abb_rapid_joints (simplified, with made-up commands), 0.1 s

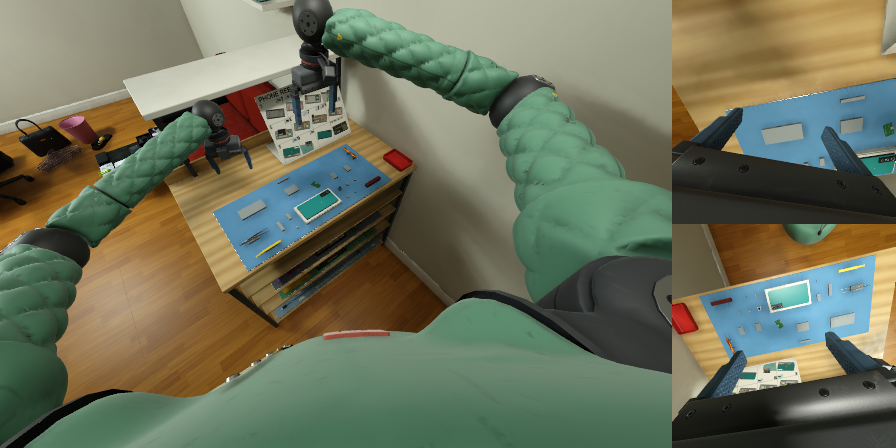R joints 79 38 -71 105 -94 102 40, 761 -111 384, -1 5 -100, -43 90 4, 110. L joints 57 35 -60 87 63 -97 44, 864 205 151, 0 0 -100, 0 -100 0, 110. Torso joints 825. Base. Camera 136 -17 751, 53 -13 -83, -24 -97 0
T_ROB_R: MoveAbsJ [78.8,37.8,-70.5,105.4,-94.3,102.0,40.2], v10, fine, tool0;
T_ROB_R: g_MoveTo 110.0;
T_ROB_L: MoveAbsJ [57.4,34.8,-60.3,87.4,62.7,-97.1,43.7], v10, fine, tool0;
T_ROB_L: g_MoveTo 110.0;
Set_torso [825.2];
Set_base [0.0,0.0,0.0];

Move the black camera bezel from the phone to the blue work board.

T_ROB_R: MoveAbsJ [79.6,37.8,-71.3,105.4,-95.1,103.3,41.0], v60, fine, tool0;
Set_base [0.1,0.0,0.0];
